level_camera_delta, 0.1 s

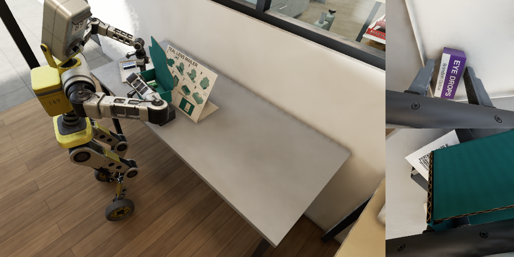R -193 885 984, 41 89 21, -45 0 89, 9. L -336 974 1406, 0 100 0, 7 0 100, 47. Base. Camera 1791, 0 74 67, 100 0 0

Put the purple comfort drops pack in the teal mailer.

R500500500501500500491 L500510500500500500497 B500500500
